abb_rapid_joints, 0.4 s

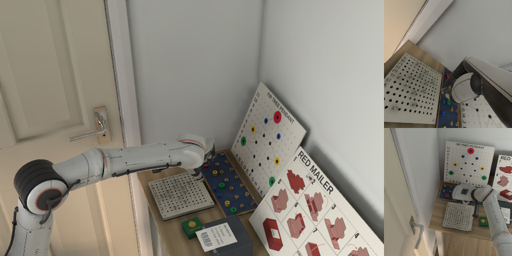R joints 19 11 97 30 53 -105, 690 -95 71, 25 -13 -96, 73 67 10, 0, tips 22 55 176, 23 76 178, 9 63 92, -14 59 82, -31 59 74. Torso joints 278. Base. Camera -246 -789 1169, 63 48 -61, 60 -80 -2
MoveAbsJ [19.1,11.4,97.1,30.0,52.9,-104.7], vmax, fine, tool0;
g_MoveTo 0.0;
Set_thumb [21.5,54.9,175.9];
Set_index [23.3,76.4,177.9];
Set_middle [9.3,63.2,92.0];
Set_ring [-14.1,59.4,82.0];
Set_little [-31.0,58.8,73.7];
Set_torso [278.1];
Set_base [0.0,0.0,0.0];

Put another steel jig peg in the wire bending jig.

MoveAbsJ [21.8,6.0,105.2,31.4,53.6,-109.0], vmax, fine, tool0;
Set_thumb [22.4,60.3,174.2];
Set_index [24.1,71.0,176.1];
Set_middle [9.2,62.6,92.6];
Set_ring [-14.4,58.9,82.2];
Set_little [-30.3,58.4,74.1];
Set_base [-0.1,0.0,0.0];
